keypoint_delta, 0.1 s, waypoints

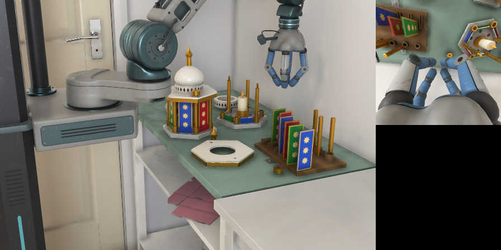R 292 370 1473, 0 100 0, 29 0 96, 21, tips 0 -20 157, 20 0 158, 0 20 158, -19 0 157. Base. Camera 1304, 0 33 95, 100 1 0

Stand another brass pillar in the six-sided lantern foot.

R531497430502499503499500495t500501500i500500500m500500500r500500500 B500500500
